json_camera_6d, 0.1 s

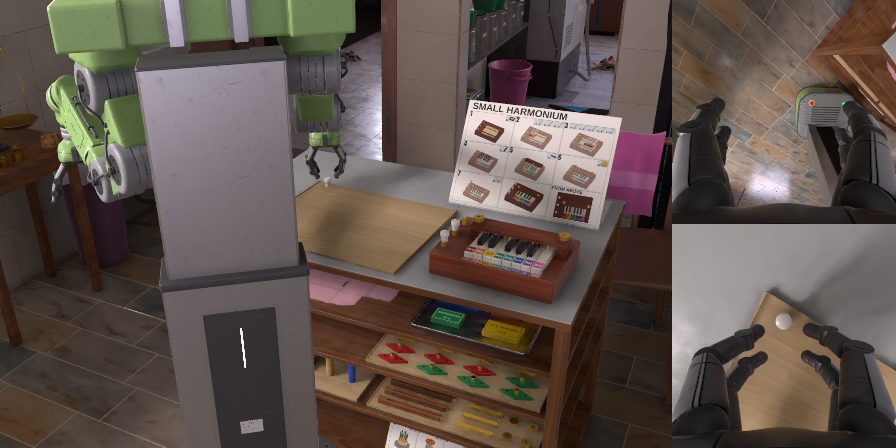R -27 -157 2243, 4 87 49, 100 -5 -1, 42, tips 18 -29 146, 18 29 147, -18 29 147, -18 -29 147. L -623 -78 1871, 3 89 45, 99 -10 13, 126, tips 18 74 147, 18 -74 147, -18 -74 147, -18 74 147. Base. Camera 1715, -4 -89 -45
{"right": {"position": [-0.027, -0.157, 2.243], "rotation": [-0.017, -0.493, 0.870, 0.999, -0.046, -0.006], "gripper": 0.042, "thumb": [0.018, -0.029, 0.146], "index": [0.018, 0.029, 0.147], "middle": [-0.018, 0.029, 0.147], "ring": [-0.018, -0.029, 0.147]}, "left": {"position": [-0.623, -0.078, 1.871], "rotation": [-0.162, -0.439, 0.884, 0.986, -0.103, 0.130], "gripper": 0.126, "thumb": [0.018, 0.074, 0.147], "index": [0.018, -0.074, 0.147], "middle": [-0.018, -0.074, 0.147], "ring": [-0.018, 0.074, 0.147]}, "base": [0.000, 0.000, 0.000]}

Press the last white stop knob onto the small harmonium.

{"right": {"position": [-0.030, -0.158, 2.248], "rotation": [-0.052, -0.500, 0.864, 0.998, -0.058, 0.027], "gripper": 0.042, "thumb": [0.018, -0.029, 0.146], "index": [0.018, 0.029, 0.147], "middle": [-0.018, 0.029, 0.147], "ring": [-0.018, -0.029, 0.147]}, "left": {"position": [-0.623, -0.078, 1.871], "rotation": [-0.162, -0.440, 0.883, 0.986, -0.104, 0.129], "gripper": 0.126, "thumb": [0.018, 0.074, 0.147], "index": [0.018, -0.074, 0.147], "middle": [-0.018, -0.074, 0.147], "ring": [-0.018, 0.074, 0.147]}, "base": [0.000, 0.000, 0.000]}
